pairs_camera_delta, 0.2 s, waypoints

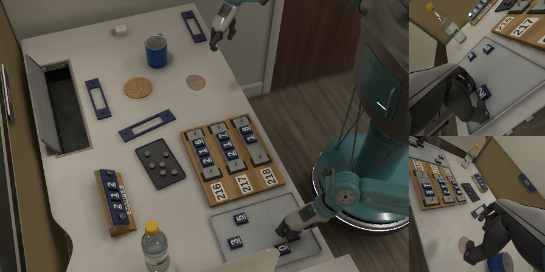R 59 -292 1542, 0 61 79, -65 60 -47, 35, tips 15 12 111, 15 82 112, 6 44 74. L 252 265 1321, 5 60 80, 94 -29 16, 22, tips 17 -21 107, 17 -73 108, 7 -43 74. Base. Camera 1228, 0 -62 -79

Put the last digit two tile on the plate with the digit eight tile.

R: position x=+0 y=+0 z=+0 rotation rx=-0.1 ry=+0.3 rz=+0.4 grip=-1 thumb thumb_x=+0 thumb_y=+0 thumb_z=+0 index index_x=+0 index_y=+0 index_z=+0 middle middle_x=+0 middle_y=-1 middle_z=-1 | L: position x=-6 y=+4 z=+0 rotation rx=-1.1 ry=-2.4 rz=+1.9 grip=+1 index index_x=-1 index_y=+0 index_z=+1 middle middle_x=+0 middle_y=+0 middle_z=+0 | base forward=+1 left=+0 turn_left=+0.0
